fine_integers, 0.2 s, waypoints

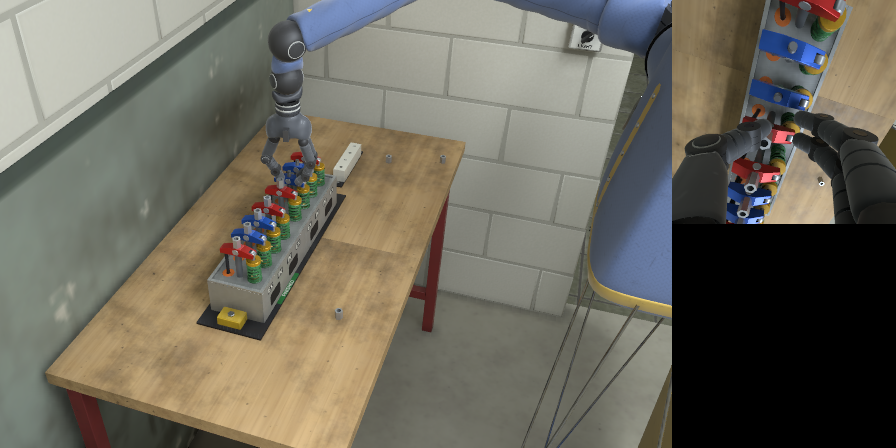R 895 -202 207, 0 1 -100, -96 -28 0, 27, tips 0 -27 178, 15 22 178, -15 22 178. Base. Camera 250 1156 1162, 29 -75 -60, -93 -36 0
89480,-20232,20691,-25065,18889,116,2663,0,-2735,17803,1517,2153,17792,-1517,2203,17838,0,0,0

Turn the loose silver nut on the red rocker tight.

87581,-19665,20745,-25063,18830,113,2217,0,-2235,17703,1517,2247,17793,-1517,2181,17832,-8,4,-1
